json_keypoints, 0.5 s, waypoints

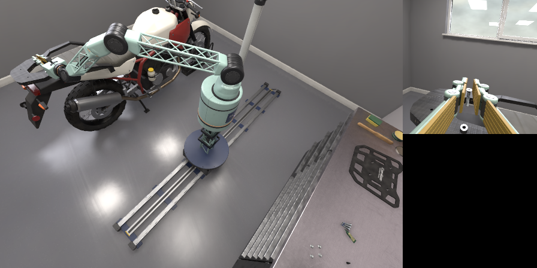R -1086 -702 1124, -98 -17 -9, -17 98 -1, 14. Base. Camera 447 -881 2066, -28 45 -85, 75 65 10
{"arm": {"points": [-968.7, -680.9, 1134.5, -1083.4, -718.8, 1124.2, -1089.3, -685.0, 1123.8]}, "base": [0.0, 0.0, 0.000]}

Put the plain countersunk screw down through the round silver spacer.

{"arm": {"points": [-959.6, -679.8, 1089.3, -1075.6, -710.5, 1078.9, -1079.1, -690.8, 1078.7]}, "base": [0.0, -0.1, 0.000]}
